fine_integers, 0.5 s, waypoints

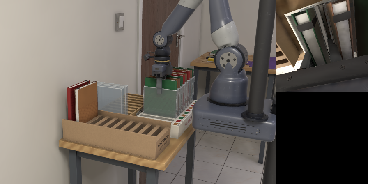R 348 -5 162, 0 0 -100, 0 -100 0, 28. Base. Camera -142 1338 564, 39 -88 -28, -91 -41 2
34822,-530,16227,-31412,-3,-38,2835,0,0,0

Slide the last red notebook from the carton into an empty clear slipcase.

35719,407,25262,-31406,885,-108,2835,5,8,3
